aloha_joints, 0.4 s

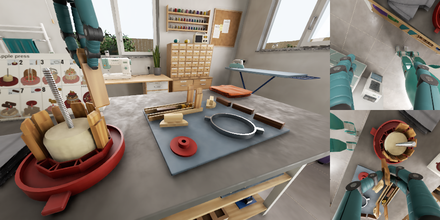R joints 99 54 -68 102 100 -95 63, 444 -111 1066, 5 1 -100, 99 14 5, 8, tips 0 -13 145, 12 13 147, -12 12 146. L joints 98 112 -58 120 -58 108 -52, 275 392 1181, 0 1 -100, 0 -100 -1, 126, tips 0 75 145, 12 -74 147, -12 -74 147. Torso joints 484. Base. Head -42 26. Camera 176 -62 1071, 67 -61 -44, -67 -74 0
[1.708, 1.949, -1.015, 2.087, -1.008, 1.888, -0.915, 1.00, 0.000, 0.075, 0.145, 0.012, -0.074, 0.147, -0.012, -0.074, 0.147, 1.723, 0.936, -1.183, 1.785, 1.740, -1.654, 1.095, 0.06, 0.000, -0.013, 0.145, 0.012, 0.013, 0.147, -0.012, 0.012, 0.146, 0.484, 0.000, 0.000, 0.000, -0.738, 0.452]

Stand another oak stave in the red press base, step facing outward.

[1.709, 1.949, -1.014, 2.088, -1.006, 1.887, -0.913, 1.00, 0.000, 0.075, 0.145, 0.012, -0.074, 0.147, -0.012, -0.074, 0.147, 1.774, 0.808, -1.205, 1.756, 1.739, -1.634, 1.161, 0.00, 0.000, 0.006, 0.135, 0.012, -0.002, 0.140, -0.012, -0.004, 0.139, 0.484, 0.000, 0.000, 0.000, -0.737, 0.452]
